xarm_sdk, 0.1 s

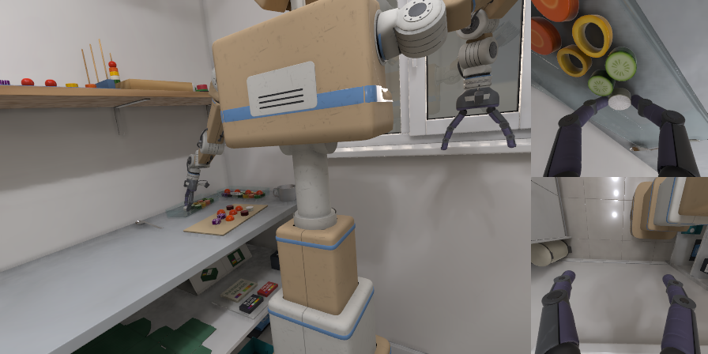R 248 -382 262, 0 0 -100, 0 100 0, 126, tips 0 -74 146, 0 74 147. L 135 772 25, -21 28 -94, -48 -86 -15, 30, tips 0 24 146, 0 -23 146. Base. Camera -714 -370 381, 79 59 -18, 58 -81 -12
right.set_servo_cartesian([247.9, -381.9, 262.2, 180.0, -0.1, 180.0])
right.set_gripper_position(850)
right.move_thumb(0.0, -74.4, 146.1)
right.move_index(0.0, 73.6, 146.7)
left.set_servo_cartesian([135.3, 772.3, 25.0, -171.0, 18.2, -26.5])
left.set_gripper_position(202)
left.move_thumb(0.0, 23.6, 146.0)
left.move_index(0.0, -22.9, 146.3)
base.move(0.0, 0.0, 0.0)

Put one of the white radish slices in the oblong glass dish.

left.set_servo_cartesian([135.0, 772.2, 24.6, -171.0, 18.2, -26.5])
left.set_gripper_position(103)
left.move_thumb(0.0, 21.1, 145.5)
left.move_index(0.0, -19.4, 145.8)
